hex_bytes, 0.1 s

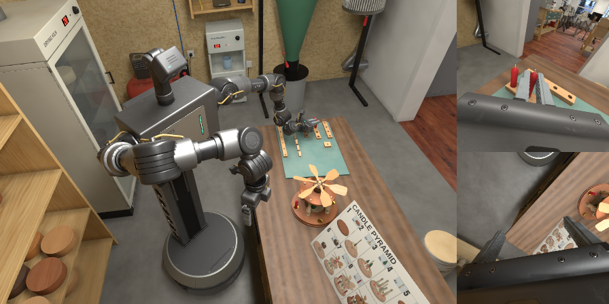R 28 798 531, 0 100 0, 48 0 87, 110. L 448 1142 1363, 83 22 50, 52 0 -86, 13. Base. Camera 1219, -6 71 71, 100 8 0

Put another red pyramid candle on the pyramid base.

80080080080080080000080C7FF7FF800800800FEE800800800
